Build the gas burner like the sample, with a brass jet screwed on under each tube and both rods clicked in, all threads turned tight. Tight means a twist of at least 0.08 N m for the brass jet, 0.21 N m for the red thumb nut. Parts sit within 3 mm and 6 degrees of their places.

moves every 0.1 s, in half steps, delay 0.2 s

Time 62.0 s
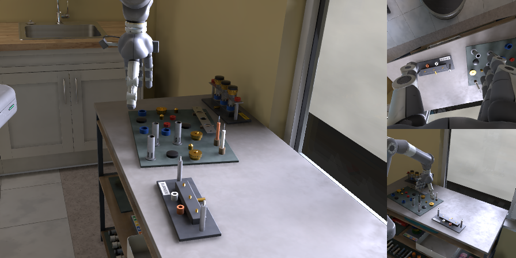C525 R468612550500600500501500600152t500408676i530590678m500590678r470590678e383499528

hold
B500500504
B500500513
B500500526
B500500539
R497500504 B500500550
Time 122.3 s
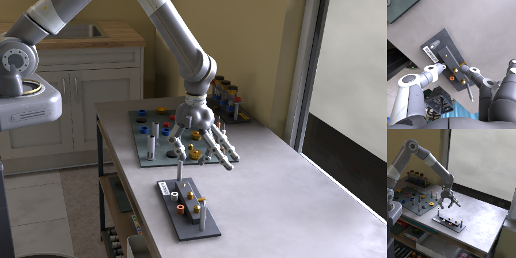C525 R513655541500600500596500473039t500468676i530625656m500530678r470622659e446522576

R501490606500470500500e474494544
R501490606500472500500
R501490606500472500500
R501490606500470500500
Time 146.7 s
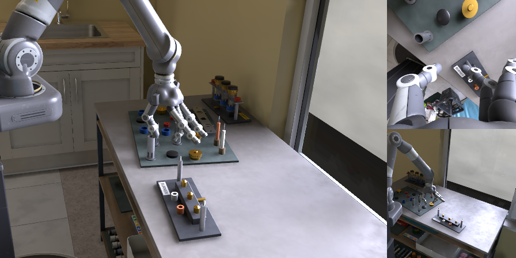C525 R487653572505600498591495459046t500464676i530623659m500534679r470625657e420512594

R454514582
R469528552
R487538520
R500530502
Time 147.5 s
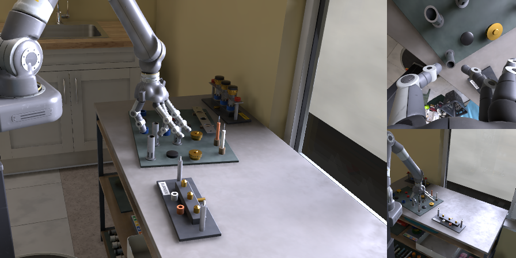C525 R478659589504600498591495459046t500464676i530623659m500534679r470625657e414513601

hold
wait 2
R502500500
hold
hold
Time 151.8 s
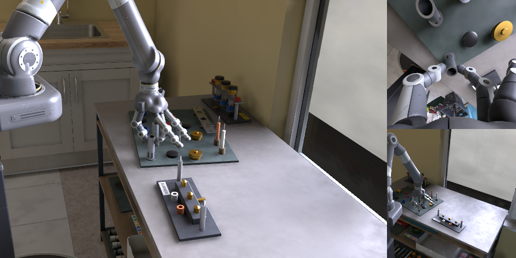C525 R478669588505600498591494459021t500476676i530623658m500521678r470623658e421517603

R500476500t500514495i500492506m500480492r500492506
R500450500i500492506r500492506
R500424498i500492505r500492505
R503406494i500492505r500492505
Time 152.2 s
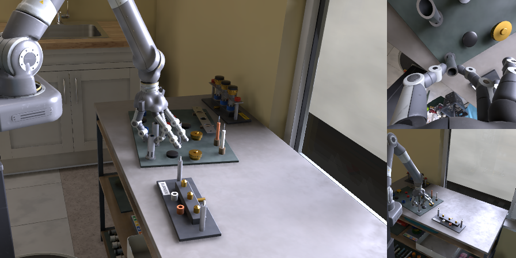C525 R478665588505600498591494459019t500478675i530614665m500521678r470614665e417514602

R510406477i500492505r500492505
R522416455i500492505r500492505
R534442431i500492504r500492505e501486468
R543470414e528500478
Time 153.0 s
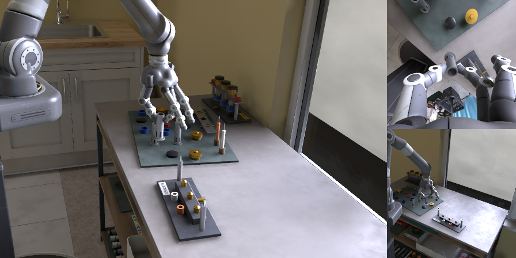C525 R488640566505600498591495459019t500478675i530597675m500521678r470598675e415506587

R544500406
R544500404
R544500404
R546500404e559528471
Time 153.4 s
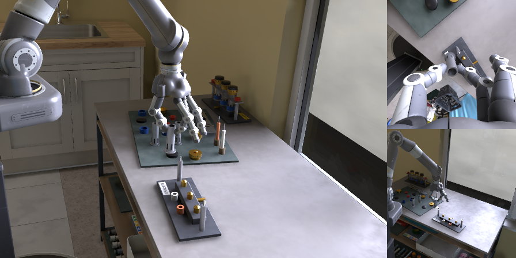C525 R498640545504600498591495459019t500478675i530594676m500521678r470596676e428510581

R546500404e558532467
R544500406
R544504406
R542512408
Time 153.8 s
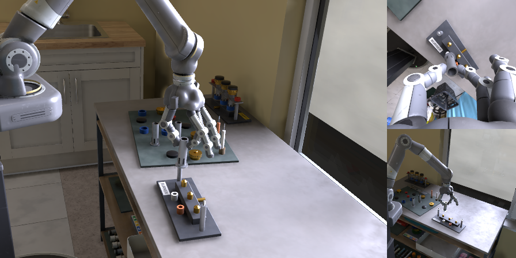C525 R508640524504600498591495459019t500478675i530594677m500521678r470595676e441517573

R537534423
R528554440
R515556468
R506546491
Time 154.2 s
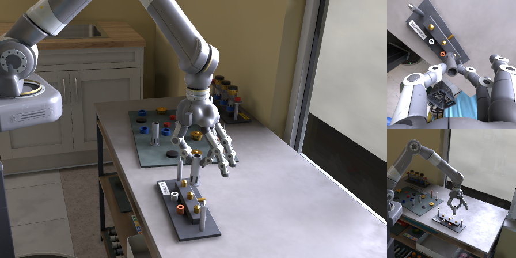C525 R517646505504600498591496459019t500478675i530594677m500521678r470595676e453527562

R500524502
R497508504
hold
hold
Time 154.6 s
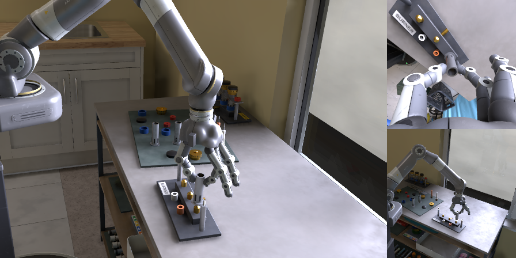C525 R518654502505600498591495459019t500478675i530594677m500521678r470595676e456530561

R500498500
hold
R500500498
R500502498
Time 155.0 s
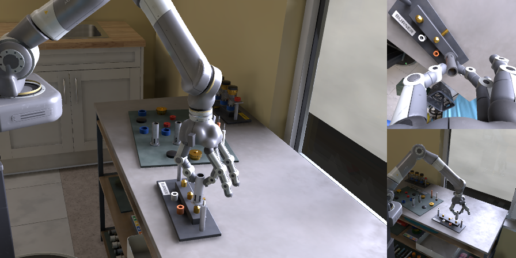C525 R518654503505600498591495459019t500478675i530594677m500521678r470595676e456530561

R498506498
R498508500
R500508500
R500508500
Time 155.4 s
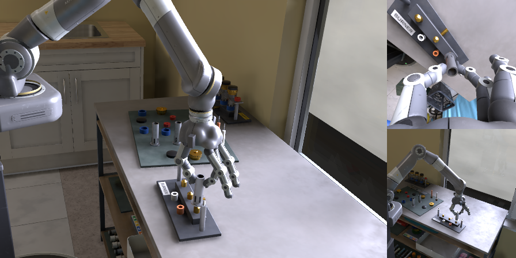C525 R518655502505600498591495459019t500478675i530594677m500521678r470595676e457530560

R500508500
R498510500
R500510500
R500508500
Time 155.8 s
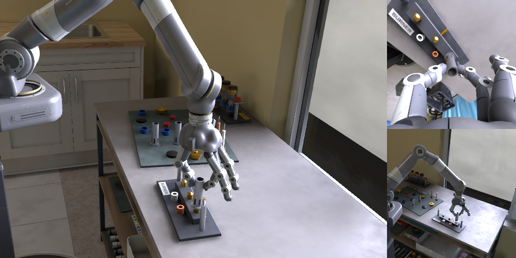C525 R518658502505600498591495459019t500478675i530594677m500521678r470595676e457531560

R500508500
R500510500
R500510500
R500508500
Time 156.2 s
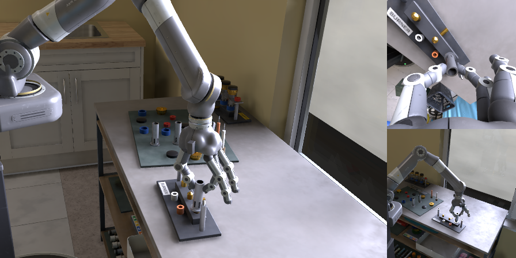C525 R518660502505600498591495459019t500478675i530594677m500521678r470595676e458533560

R498508500
R498508500
R500506500
R500498500
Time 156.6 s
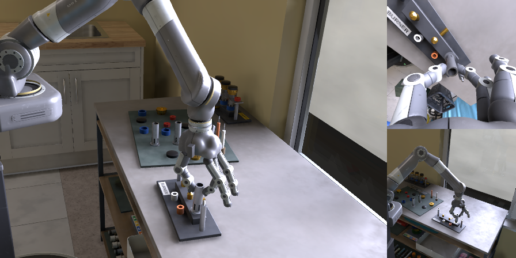C525 R518662502505600498591495459019t500478675i530594677m500521678r470595676e459534559

hold
hold
hold
hold
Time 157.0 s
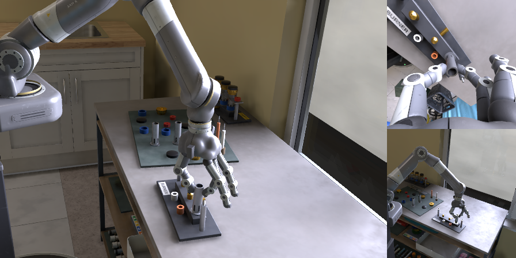C525 R518662502505600498591495459019t500478675i530594677m500521678r470595676e459533559

hold
R500500500t500511496m500481493
Rt500505498m500491497
Rt500499500m500501500
R500498500t500498500m500502500
Rt500497500m500503500
Rt500496500m500503500
Rt500490500i500511494m500509500r500511494
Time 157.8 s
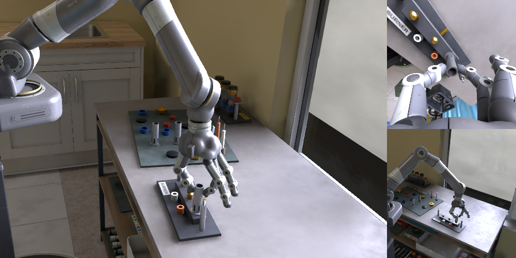C525 R518662502505600498591494459024t500475676i530594677m500523678r470595676e459533559

Rt500487500i500517491m500510500r500519489
Rt500491500i500517491r500520488
Rt500496500i500516489r500518488
Ri500513490r500511492
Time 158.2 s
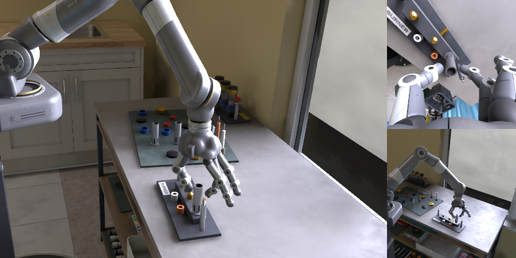C525 R518662502505600498591494459044t500465676i530609669m500532678r470611667e459533559

R500484500i500511491r500508493
R500462502i500508494r500505496
R496450522
R492452551
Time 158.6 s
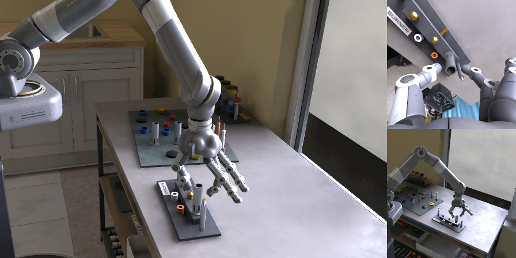C525 R518658502505600498591494459046t500464676i530623659m500534678r470623658e457531560

R489468579500500502500
R486490595
R485502601
R485502601
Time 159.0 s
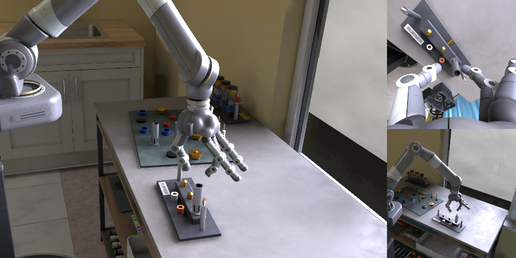C525 R516651518505600498591494459046t500464676i530625657m500534678r470625657e450524569

R483502603
R483502603e468492558
R485502603
R487502603
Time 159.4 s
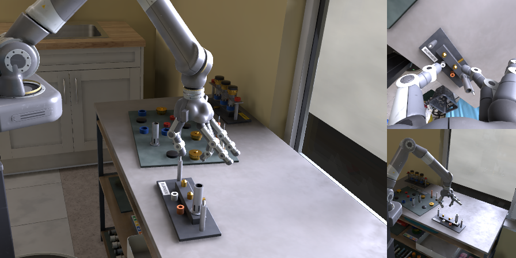C525 R512652540505600498591495459046t500464676i530624657m500534678r470625657e443521582

R485502601
R483502601
R483504603
R485504603
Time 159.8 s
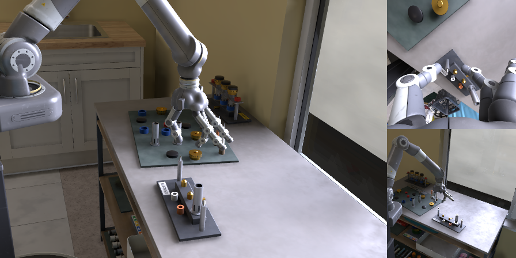C525 R509652563505600498591495459046t500464676i530624657m500534678r470625657e435520592

R485502601
R485502601e466508547
R483502603e466512547
R485502603e469512543
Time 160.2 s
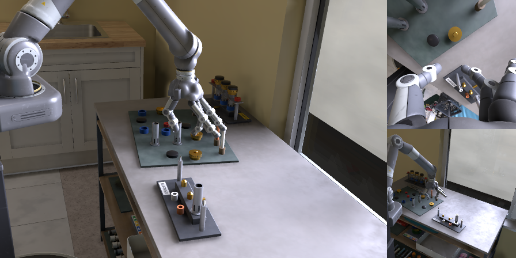C525 R506653585505600498591495459046t500464676i530624657m500534678r470625657e428521603

R485502601
R485502601
R486504599
R485510593
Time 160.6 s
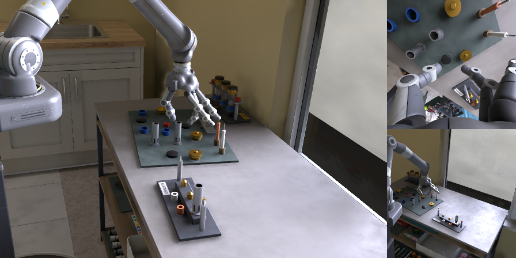C525 R502653608505600498591495459046t500464676i530624657m500534678r470625657e421524612

R489522565
R497534530
R501528506
R500512498
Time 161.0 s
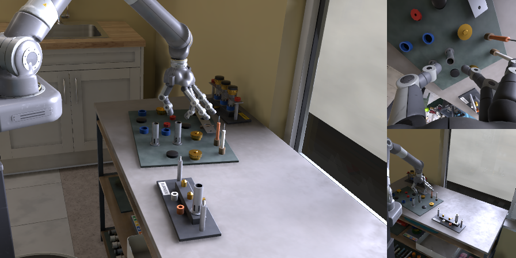C525 R500658622504600497591495459046t500464676i530624657m500534678r470625657e419529619

hold
hold
R502516498t500502500m500499500
R500532498t500505500m500495500
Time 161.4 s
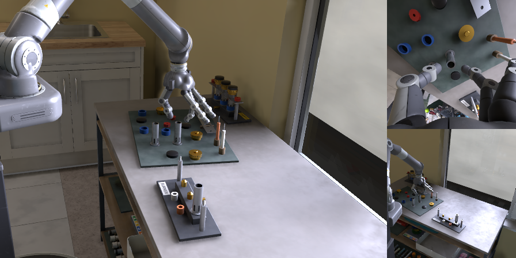C525 R500660622505600498591495459046t500464676i530624657m500534678r470625657e419530619

R500536500
R500530500t500505500m500495500
R500522498t500505500m500495500
R500514498t500505500m500495500
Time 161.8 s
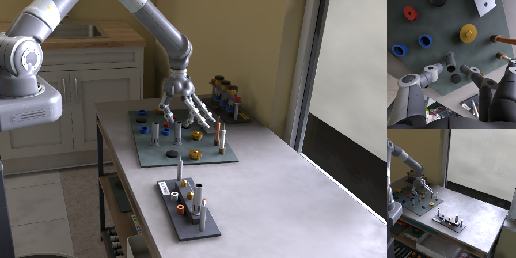C525 R500667622504600498591495459037t500468676i530624657m500529678r470625657e422533620

Rt500505500m500495500
R500502500t500505500m500495500
Rt500505500m500495500
Rt500501500m500495500
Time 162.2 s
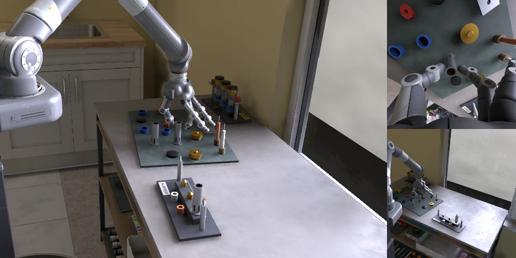C525 R500669622504600498591495459027t500474676i530624657m500523678r470625657e423534620

Rt500499500m500499500
Rt500505498i500499501m500493497r500499501
Rt500511496i500495504m500486494r500495504
Rt500515495i500492506m500480492r500491507
R500496500i500493506r500492507
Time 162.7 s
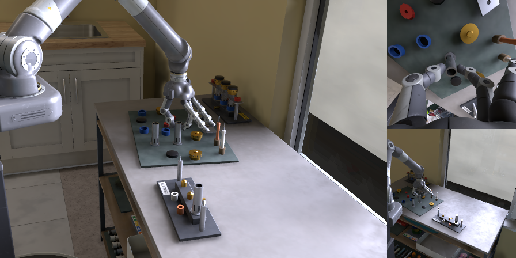C525 R500669622505600498591495459022t500475675i530623658m500520677r470623658e423534620

R500474498i500492506r500492506
R500450490i500492506r500492506e479474491
R504434464i500492506r500492505
R506430438i500492505r500492505
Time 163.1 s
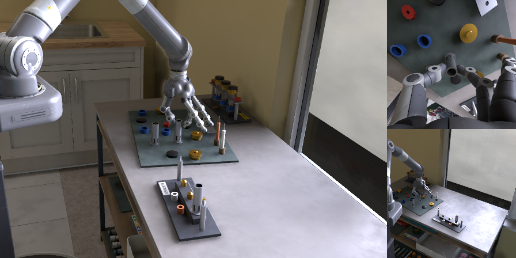C525 R501663621505600498591495459020t500477675i530613666m500520677r470613667e421532619

R512444415i500492505r500492505
R512460401i500495503r500492505
R513470395i500495503r500493504
R513472395
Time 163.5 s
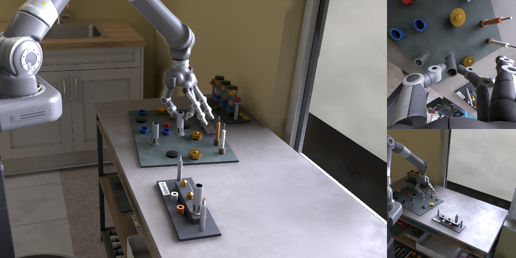C525 R502651604505600498591495459020t500477675i530605672m500520677r470603673e421522609

R514472393
R513474395
R513474395e519486459
R513474395e519490461
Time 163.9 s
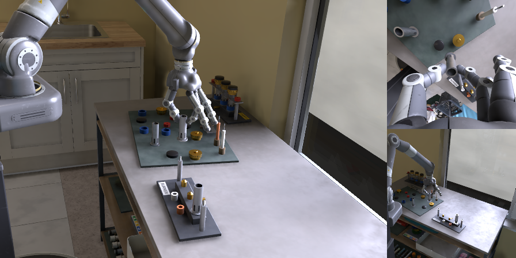C525 R505645581505600498591495459020t500477675i530601674m500520677r470599675e425517598

R513472395
R513472395
R513474395
R513474395
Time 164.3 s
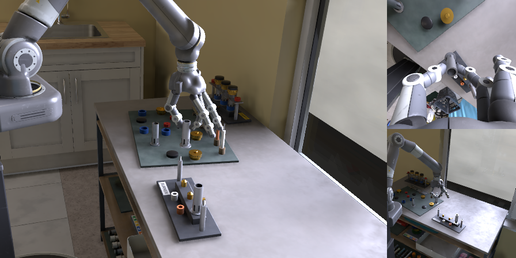C525 R508640557505600498591495459020t500477675i530601674m500520677r470599675e430514588

R513474395
R513480395
R513502397
R511528409
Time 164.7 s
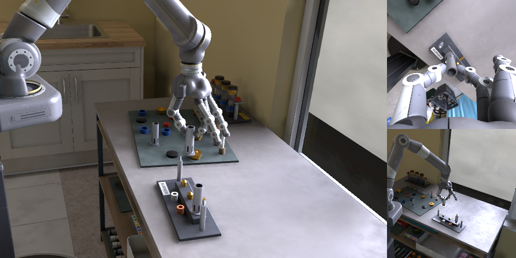C525 R511635534505600498591495459020t500477675i530601674m500520677r470599675e435514577

R508560438e552536478
R505582470
R501578492
R498556500
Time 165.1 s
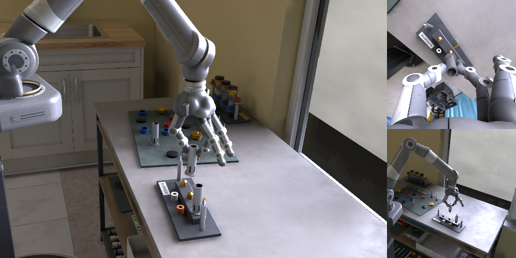C525 R513647519504600498591496459020t500477675i530601674m500520677r470599675e447522571

R498526502
R500506502
hold
hold
